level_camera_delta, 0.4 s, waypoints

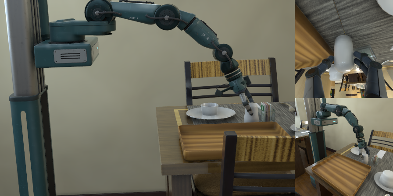R 351 430 1644, 42 90 -11, 25 0 97, 43, tips 0 -29 123, 10 28 123, -10 28 123. Camera 495, -1 22 98, 100 4 0

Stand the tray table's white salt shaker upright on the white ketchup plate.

R500500500500500500482t500506499i500496499m500495499
